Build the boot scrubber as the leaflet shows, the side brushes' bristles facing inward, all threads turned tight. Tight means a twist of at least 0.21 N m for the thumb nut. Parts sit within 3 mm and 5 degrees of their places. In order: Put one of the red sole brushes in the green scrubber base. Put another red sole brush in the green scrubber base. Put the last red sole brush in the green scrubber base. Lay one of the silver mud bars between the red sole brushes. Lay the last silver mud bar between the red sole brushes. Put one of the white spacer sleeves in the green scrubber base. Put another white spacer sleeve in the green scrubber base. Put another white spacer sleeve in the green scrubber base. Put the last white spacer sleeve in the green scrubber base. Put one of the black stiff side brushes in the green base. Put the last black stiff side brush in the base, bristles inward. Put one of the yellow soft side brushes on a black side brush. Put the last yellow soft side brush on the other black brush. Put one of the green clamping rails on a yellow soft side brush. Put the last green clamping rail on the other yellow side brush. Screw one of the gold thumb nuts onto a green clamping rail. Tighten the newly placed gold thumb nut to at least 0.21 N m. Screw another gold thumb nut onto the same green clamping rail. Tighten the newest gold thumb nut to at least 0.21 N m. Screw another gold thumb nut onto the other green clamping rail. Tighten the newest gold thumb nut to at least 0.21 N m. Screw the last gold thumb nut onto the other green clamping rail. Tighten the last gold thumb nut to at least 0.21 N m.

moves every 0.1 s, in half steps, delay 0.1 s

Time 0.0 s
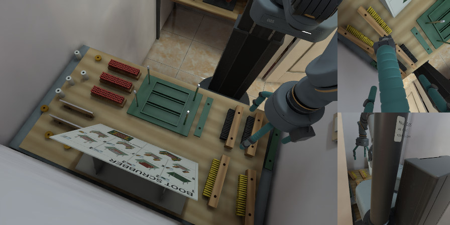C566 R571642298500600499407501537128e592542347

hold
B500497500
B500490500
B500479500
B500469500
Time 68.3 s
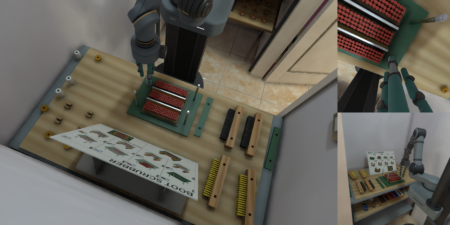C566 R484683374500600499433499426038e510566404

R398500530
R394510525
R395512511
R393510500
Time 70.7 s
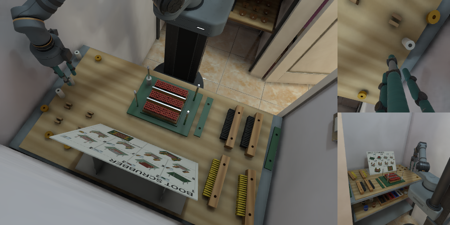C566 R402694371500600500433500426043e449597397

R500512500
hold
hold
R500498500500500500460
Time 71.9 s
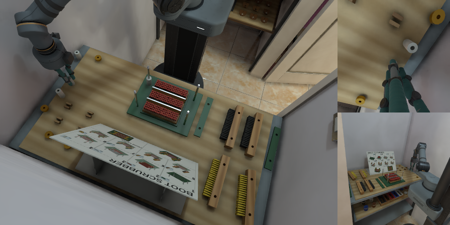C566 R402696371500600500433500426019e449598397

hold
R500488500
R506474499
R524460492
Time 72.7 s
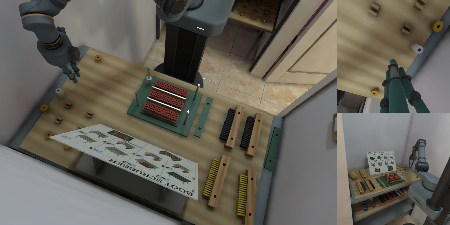C566 R417683366499600500433499426019e462586395

R587456468
R587456468
R587456468
R587456468e571476493
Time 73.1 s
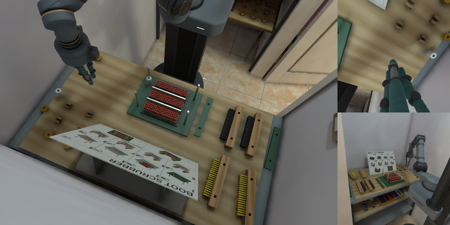C566 R438672358499600500433499426019e478577394

R586456465
R586454465
R585456467
R587456468
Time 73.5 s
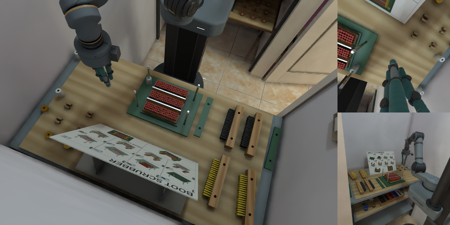C566 R455663351499600500433500426019e493572394

R585458467
R576470470
R566486476
R537506486
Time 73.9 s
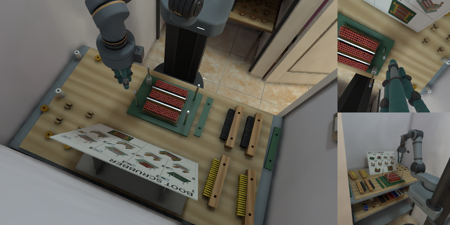C566 R472656345500600500433500426019e503570393

R512520496
R498518499
R498506499
hold
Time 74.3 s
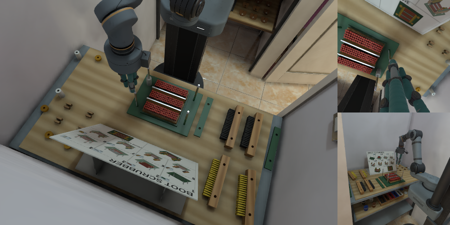C566 R474659344500600500433500426019e504570392

R502498501499500502500
hold
hold
R506502502
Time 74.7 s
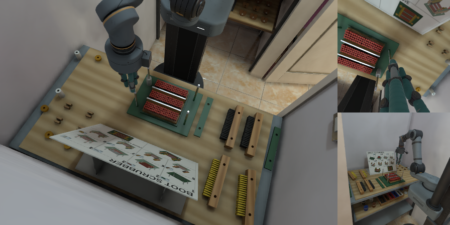C566 R474659345500600500433500426019e504570393

R514506504
R511506505
R503506502
R498510499
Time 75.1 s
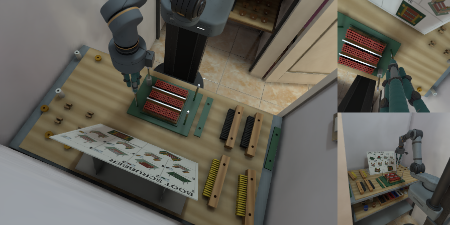C566 R476660345499600500433499426019e506570393

R498516499
R501518503
R501516506
R500512504
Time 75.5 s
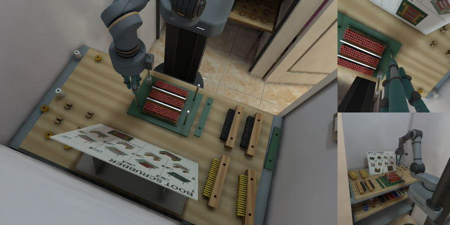C566 R476664345500600500433499426019e505570393

R500510504
R500506500
R499502497
R502502494
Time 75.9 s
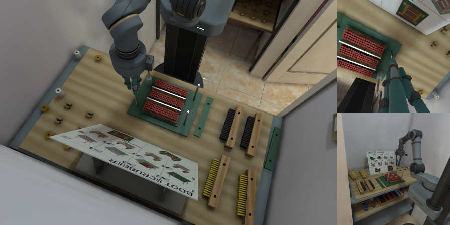C566 R476665345500600500433500426019e505571392

R501504491
R499504497
R500506500
R499506502
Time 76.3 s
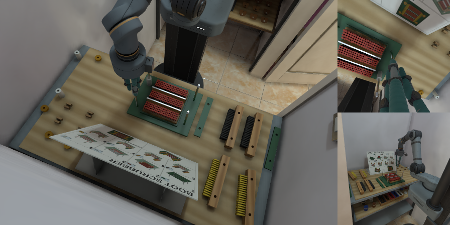C566 R476666345500600500433500426019e505571391

hold
hold
R500512500
R500530500
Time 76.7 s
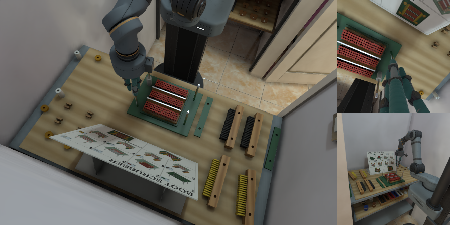C566 R476669345500600500433500426019e504571391

R501548498
R501558498
R500562500
R500562500
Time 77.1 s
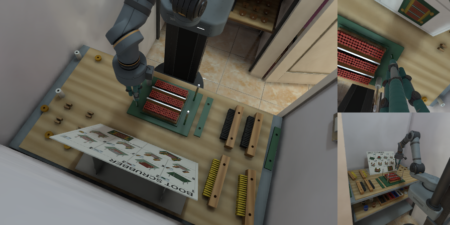C566 R476682345500600500433500426019e502574387

R500562500
R500558500
R500542500
R500526500
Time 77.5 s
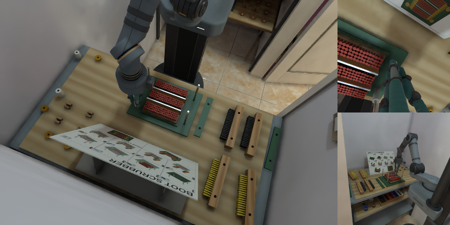C566 R476692345500600500433500426019e499579381

R500512500
R500502500498500499515
hold
hold
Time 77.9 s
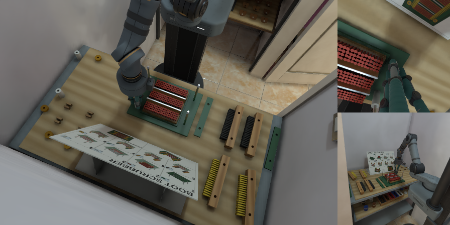C566 R476694345500600499433499426030e499579381

hold
hold
hold
R500488500
R500472500
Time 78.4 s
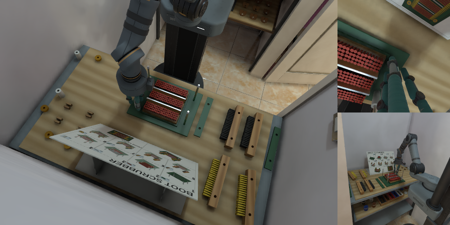C566 R476693345500600499433500426034e499579382

R497454501e515486517
R487444501502500501509
R456454505
R421474511
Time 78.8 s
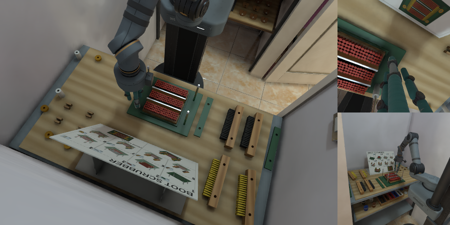C566 R474683345499600500433499426036e500576386

R399494516
R397506517
R399510513
R399508513
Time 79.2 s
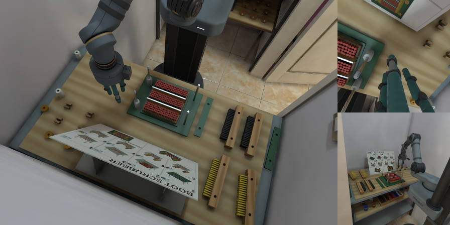C566 R452682348500600500433500426043e484580386

R398508515
R398510515
R398510515
R398508515
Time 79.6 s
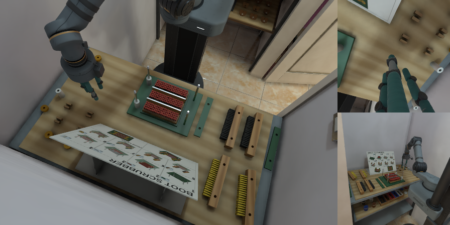C566 R429684352500600500433500426043e468588387

R398508515
R398508515
R404508512
R414508512
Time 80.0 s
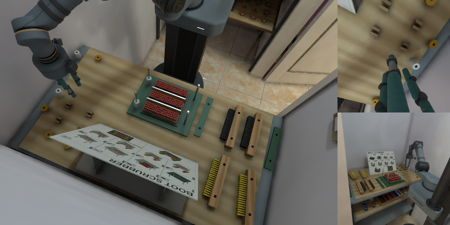C566 R407685355500600501433501426043e450600390

R438506508
R462502504
R482498498
R494498498500500500500
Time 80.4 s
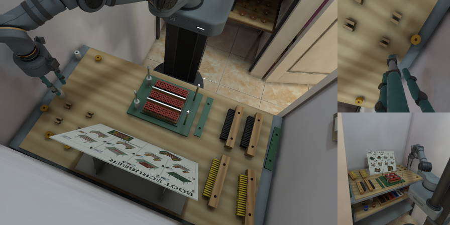C566 R395686357500600500433500426043e443609391

hold
hold
hold
R501500498
